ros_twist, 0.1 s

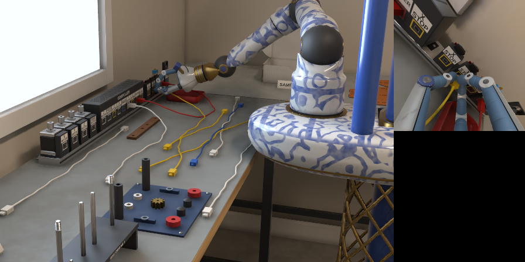R 625 -339 54, 93 5 -35, 17 -93 33, 4, tips 0 -13 145, 3 1 140, -8 11 144. Base. Camera -40 1513 527, 26 -92 -31, -96 -28 2

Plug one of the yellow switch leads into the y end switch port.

twist: {linear: {x: -0.002, y: 0.007, z: -0.026}, angular: {x: 0.00, y: 0.00, z: 0.00}}
gripper: {position: 0.000}
thumb: {thumb_x: 0.000, thumb_y: 0.000, thumb_z: 0.000}
index: {index_x: 0.000, index_y: 0.000, index_z: 0.000}
middle: {middle_x: 0.000, middle_y: 0.000, middle_z: 0.000}
cmd_vel: {linear: {x: 0.000, y: 0.000}, angular: {z: 0.00}}
